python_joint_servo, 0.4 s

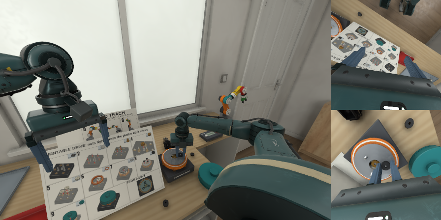R joints 49 77 -56 96 81 -84 -122, 413 -459 94, 0 0 -100, -66 -75 0, 24. L joints 110 2 -82 78 -71 102 -100, 412 -65 356, 0 0 -100, 0 100 0, 110. Torso joints 390. Base. Camera 98 -62 573, 68 -62 -40, -67 -74 0
right.servo_j([0.847, 1.345, -0.984, 1.679, 1.410, -1.462, -2.129])
right.gripper.move(0.024)
left.servo_j([1.928, 0.033, -1.438, 1.363, -1.245, 1.777, -1.752])
left.gripper.move(0.110)
torso.move(0.390)
base.move(0.000, 0.000, 0.000)

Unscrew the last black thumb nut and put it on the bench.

right.servo_j([0.844, 1.350, -0.982, 1.682, 1.410, -1.459, -2.462])
right.gripper.move(0.019)
